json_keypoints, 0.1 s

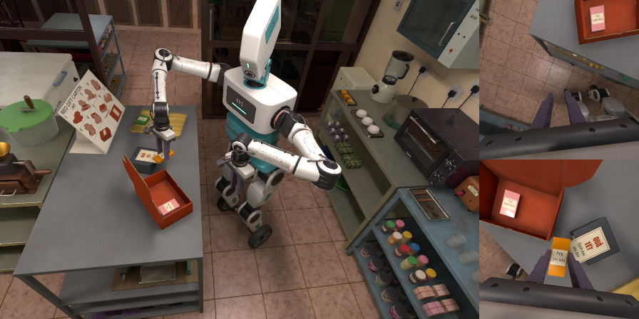R 475 -148 127, 8 1 -100, 17 -98 0, 42. L 341 250 185, 0 0 -100, 0 -100 0, 30. Base. Camera 828 751 1073, -49 -50 -71, -78 62 9
{"right": {"points": [465.8, -149.2, 247.0, 469.8, -117.4, 127.3, 480.6, -178.7, 127.5]}, "left": {"points": [340.5, 249.7, 305.5, 340.6, 224.6, 185.5, 340.7, 274.7, 185.5]}, "base": [0.0, 0.0, 0.000]}

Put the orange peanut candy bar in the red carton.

{"right": {"points": [506.1, -96.8, 244.4, 513.3, -65.3, 124.9, 519.7, -125.7, 124.8]}, "left": {"points": [340.8, 249.9, 305.5, 340.8, 224.6, 185.5, 340.9, 274.7, 185.5]}}
